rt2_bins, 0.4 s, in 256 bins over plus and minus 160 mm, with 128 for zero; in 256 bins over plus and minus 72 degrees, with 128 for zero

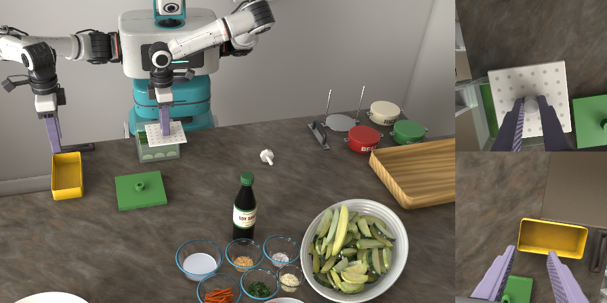R 460 -356 191, 0 0 -100, -100 -7 0, 50. L 327 -49 109, 0 1 -100, 100 6 0, 23. Base. Camera 1623 -128 1022, -77 17 -61, 19 98 3

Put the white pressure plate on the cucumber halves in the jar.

0 128 128 128 128 128 128 155 116 110 125 128 128 128 255 128 128 128
